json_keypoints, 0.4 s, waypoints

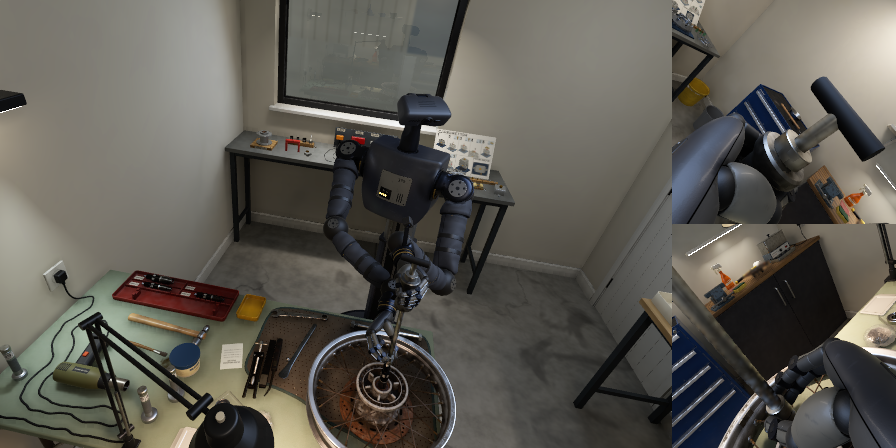R 625 258 262, 52 74 -43, 82 -58 0, 16, tips 15 30 124, 24 61 126, 6 62 125, -10 43 56, -22 42 51. L 668 253 538, 99 -9 -6, -9 -100 1, 0, tips 16 -43 120, 19 -52 123, 5 -48 120, -12 -48 119, -26 -65 109. Base. Camera 1359 403 1157, -75 -38 -54, -51 85 11
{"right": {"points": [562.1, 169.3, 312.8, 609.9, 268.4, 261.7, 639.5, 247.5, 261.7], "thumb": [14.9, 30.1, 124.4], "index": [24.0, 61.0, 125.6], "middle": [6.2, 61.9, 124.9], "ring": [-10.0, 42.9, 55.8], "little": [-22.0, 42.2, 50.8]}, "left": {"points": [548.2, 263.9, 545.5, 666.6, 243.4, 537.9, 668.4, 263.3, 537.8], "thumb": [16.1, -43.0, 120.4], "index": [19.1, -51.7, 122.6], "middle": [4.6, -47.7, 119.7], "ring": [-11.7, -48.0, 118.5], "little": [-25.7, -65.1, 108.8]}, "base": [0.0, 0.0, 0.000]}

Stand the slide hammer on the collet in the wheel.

{"right": {"points": [561.3, 168.1, 312.3, 615.4, 262.9, 261.2, 632.9, 250.5, 261.2], "thumb": [17.8, 45.4, 119.5], "index": [22.3, 53.1, 123.0], "middle": [6.2, 56.3, 123.1], "ring": [-10.1, 43.2, 55.7], "little": [-21.7, 42.2, 50.7]}, "left": {"points": [545.7, 263.6, 547.9, 663.9, 243.1, 537.4, 665.6, 263.0, 537.5], "thumb": [22.4, -77.2, 100.0], "index": [19.6, -30.2, 111.3], "middle": [4.8, -46.6, 119.8], "ring": [-11.5, -46.7, 118.0], "little": [-24.5, -63.2, 108.5]}, "base": [0.2, 0.0, 0.000]}
